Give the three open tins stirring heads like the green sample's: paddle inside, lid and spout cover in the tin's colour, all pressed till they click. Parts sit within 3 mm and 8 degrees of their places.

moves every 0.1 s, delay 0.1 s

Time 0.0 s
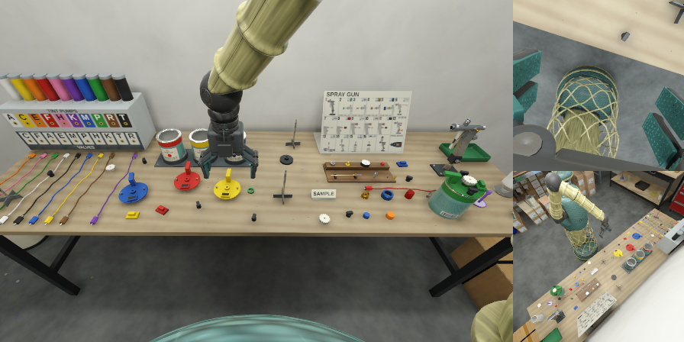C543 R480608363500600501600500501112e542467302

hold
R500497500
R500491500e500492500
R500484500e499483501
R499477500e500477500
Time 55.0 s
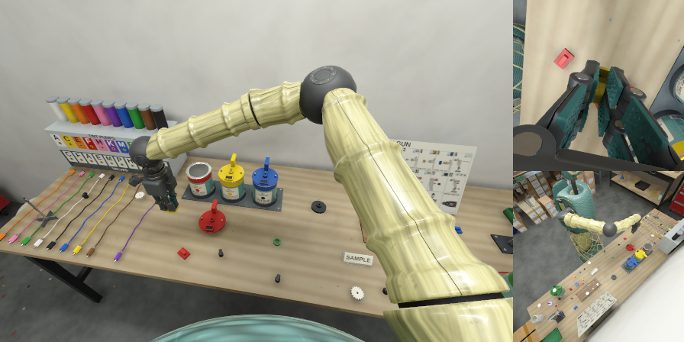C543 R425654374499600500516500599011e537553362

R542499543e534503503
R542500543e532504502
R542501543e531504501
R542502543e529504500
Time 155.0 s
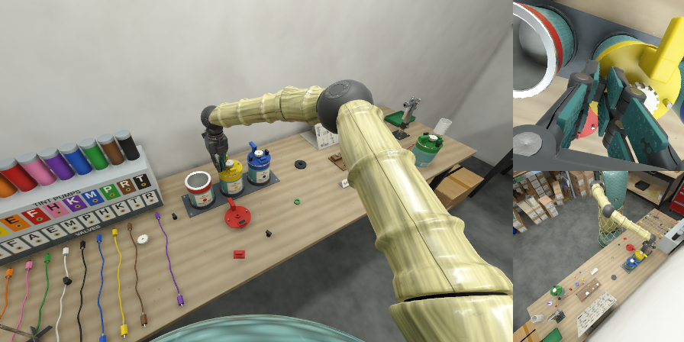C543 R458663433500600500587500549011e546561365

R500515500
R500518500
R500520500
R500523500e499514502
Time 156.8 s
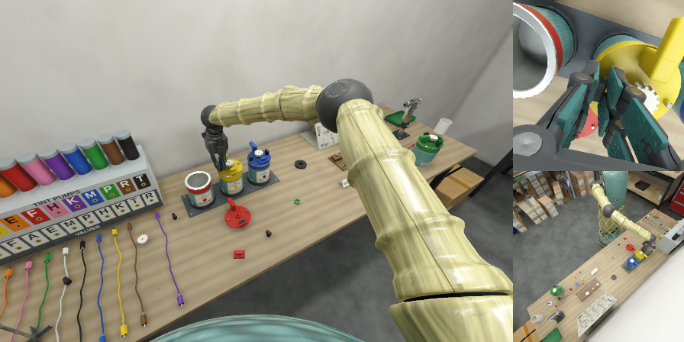C543 R458663433500600500587500549011e546560364

hold
hold
hold
hold
R500488499
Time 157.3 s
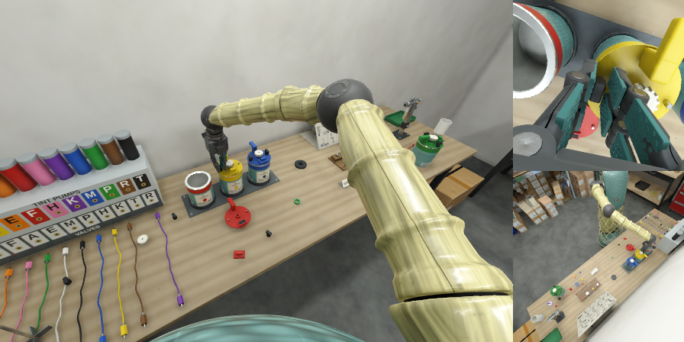C543 R458663433500600500587500549016e546560364

R503476496501499499520
R512470485501497499500e521472495
R523472473500496500500e536472495
R533478463499495500500
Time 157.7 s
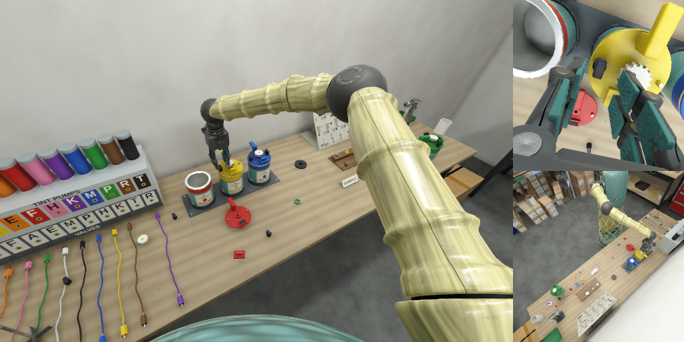C543 R462654428501600501586499551036e551553363

R539486457499494500500
R539492454499493500500e549475488
R538495454499493500500e549480487
R535499458499494500500e542484487
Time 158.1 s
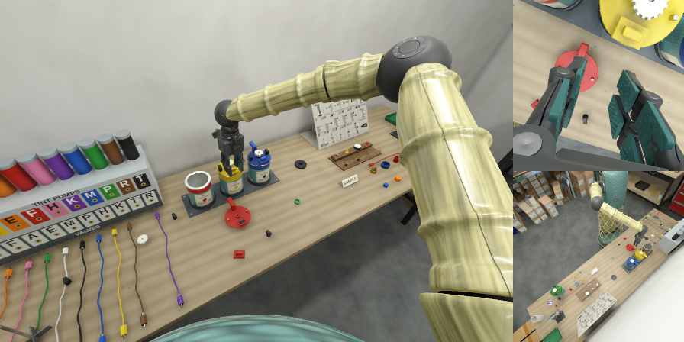C543 R480648408500600501580499560036e576538357

R532502463499494500500e535488488
R534507461499493500500e536491487
R537512456499493499500e539493486
R537521456499493500500e535501489
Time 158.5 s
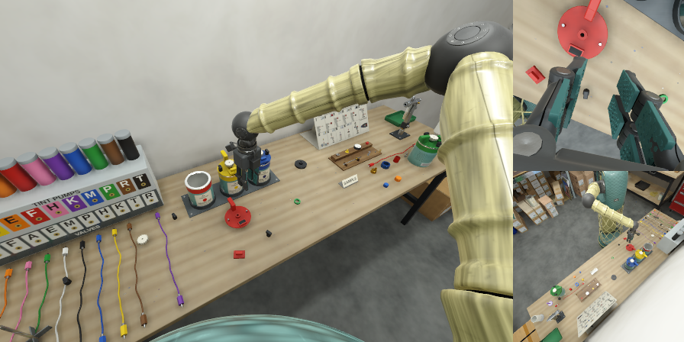C543 R493650393500600501575499566036e588533352

R535531460499492500500e529507492
R528543467499493500500e519515498
R521551474499493499500e511522504
R514553483499494499500e502528509
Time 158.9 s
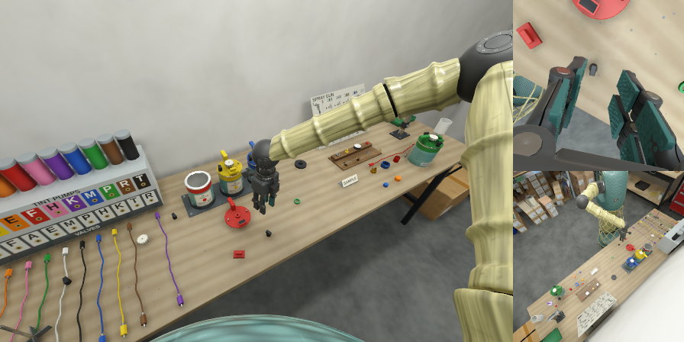C543 R506665377500600501567500574036e600536349

R509551490500495500500e495529511
R504541495500496500500e493525510
R501528497e495518507
R500514499500499500500
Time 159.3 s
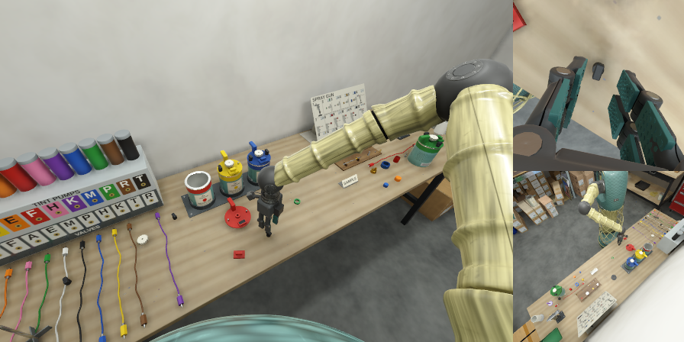C543 R510685373500600500562500579036e599548353

hold
hold
hold
R500509500500502500492
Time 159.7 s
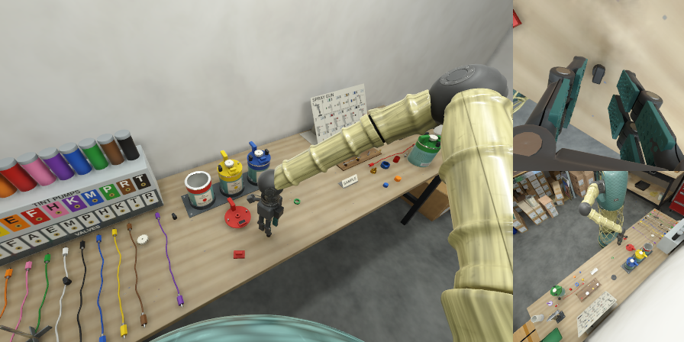C543 R510687373500600500561500579036e598550354

R501518500500503500500
R501522500500502500500
R500520501e497515504
R500517499500501500500
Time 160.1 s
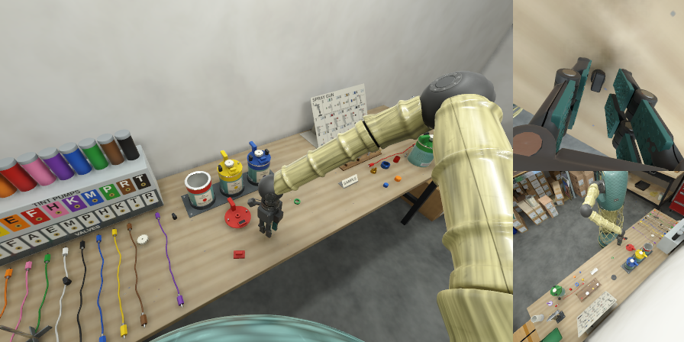C543 R510694373500600500564500577028e597553355

R500512499
R500505501
hold
hold
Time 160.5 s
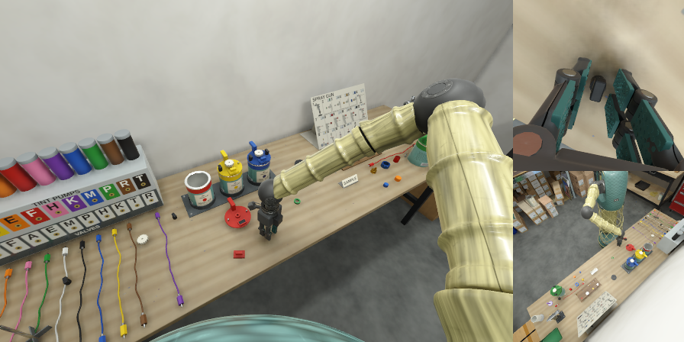C543 R510698373500600500564500577028e596557357

R500500499500500500472
hold
hold
hold
hold
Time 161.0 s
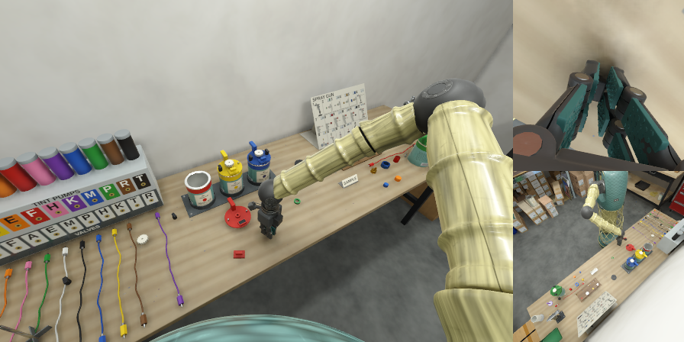C543 R510698373500600500564500577011e596557357

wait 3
R500487500
R500473501500501500500e507482494
R498458503500503500500e510474491
R497449505500504500500e509470489
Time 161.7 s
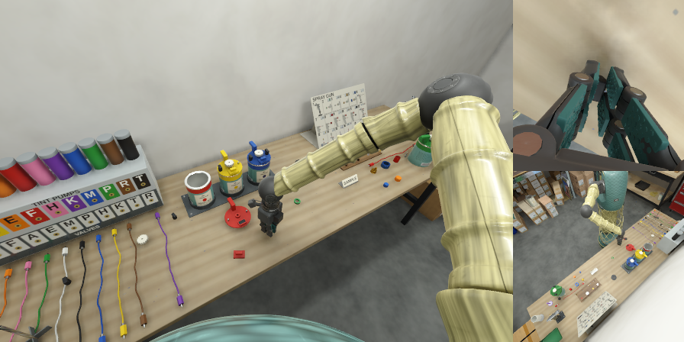C543 R511693373500600500565500576011e597553355

R494444512500505500500e508467488
R491445518500506500500e503473490
R486449528500506500500e497478494
R483456536499506500500e490483498
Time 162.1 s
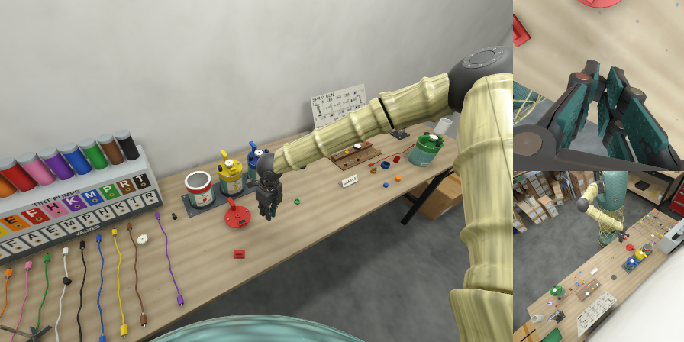C543 R507667380500600501571500570011e600538350

R479467543499507499500e482492504
R476476549500507499500e476501509
R476486549501506500500e473507512
R478493546501506500500e473510512
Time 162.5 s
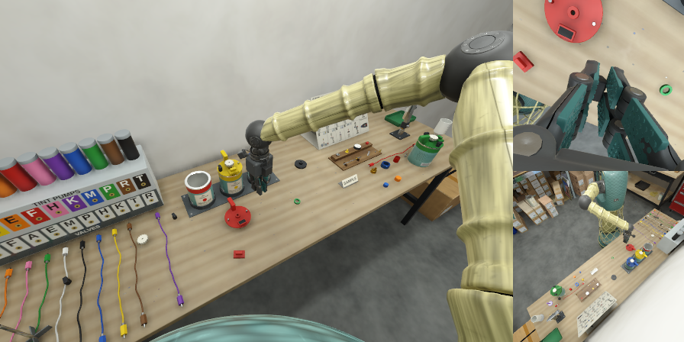C543 R498653399501600499578500563011e591538353

R479498544501506500500e472513512
R479501545501505500500e470516512
R477503549501505500500e465519513
R475504553501506500500e460522513
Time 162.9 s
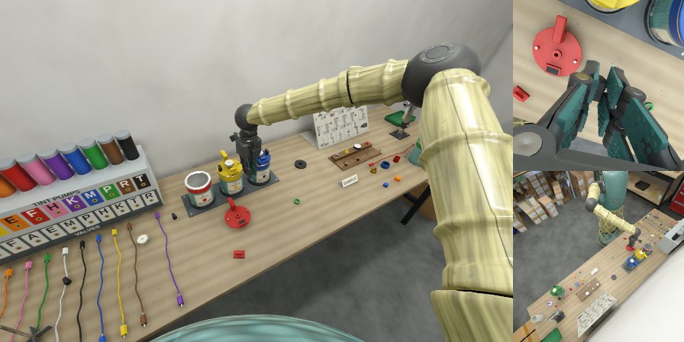C543 R490652416500600499582500557011e581542357

R476506551501506500500e459527513
R478508545502505500500
R484511534502503500500
R490512522502502500500
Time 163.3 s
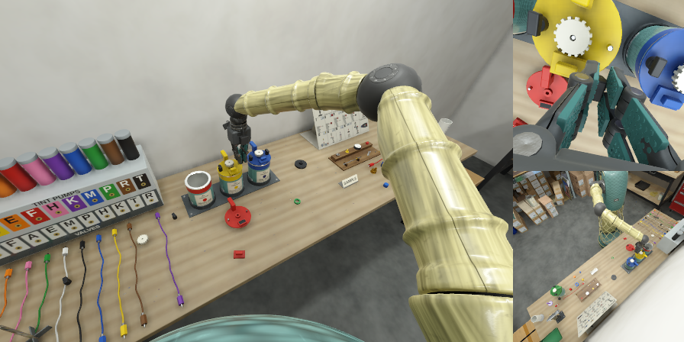C543 R480654437500600499586500550011e564553362

R496509510
hold
hold
hold
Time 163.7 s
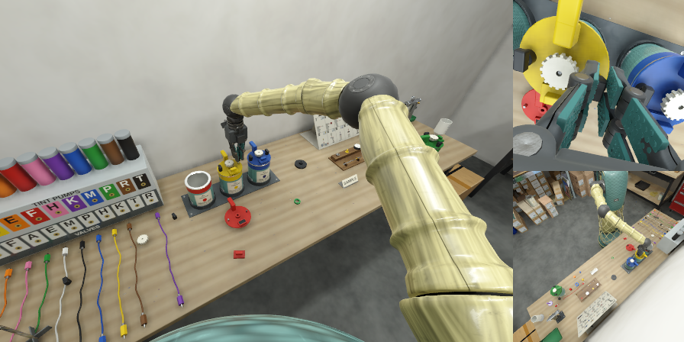C543 R478657443500600500587500549011e558558364

R499500500
R499502500
R499504500499501500500
R500506500
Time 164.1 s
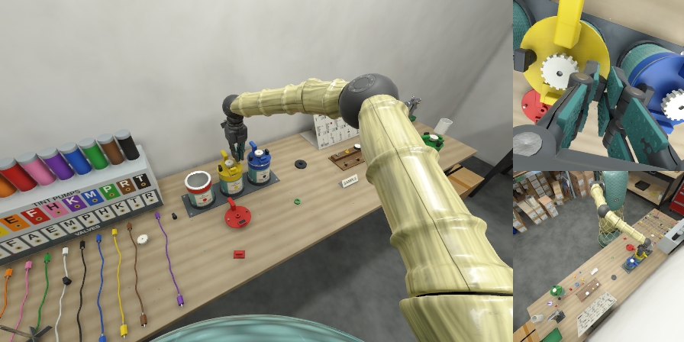C543 R477658443500600501587499549011e558558364

R500506499
R499506499
R500505499
R500505500
